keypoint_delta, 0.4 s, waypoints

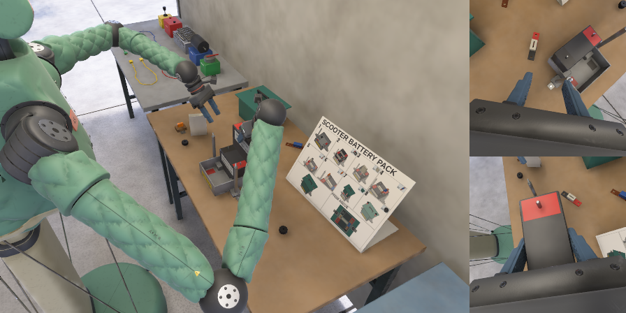R 46 724 934, -26 81 53, 90 0 44, 65. L -94 808 1184, 48 85 -22, -42 0 -91, 52. Base. Camera 1018, -1 66 75, 100 1 0

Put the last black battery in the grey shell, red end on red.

R400411563508499503489499495 L422523581552494547491494561 B500500500
